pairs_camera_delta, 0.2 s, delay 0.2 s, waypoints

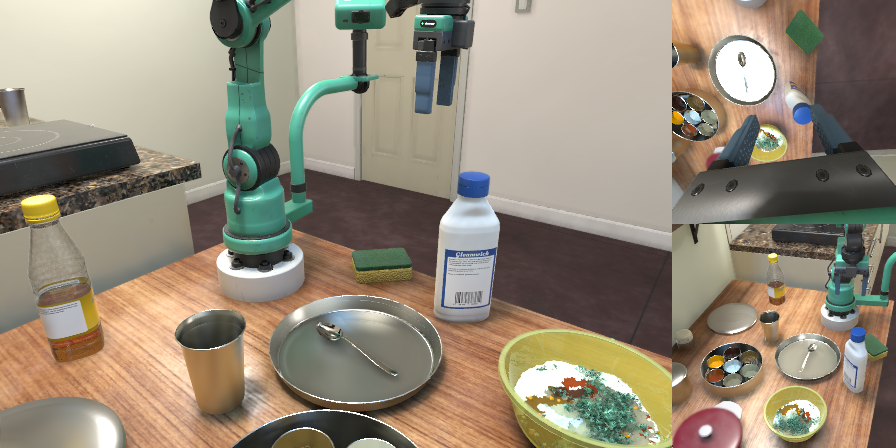R 121 -153 573, -1 91 41, 55 -34 76, 56. Camera 396, -2 -92 -39

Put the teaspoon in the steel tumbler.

position x=-37 y=+131 z=+1 rotation rx=+5.9 ry=+1.4 rz=+8.6 grip=-15
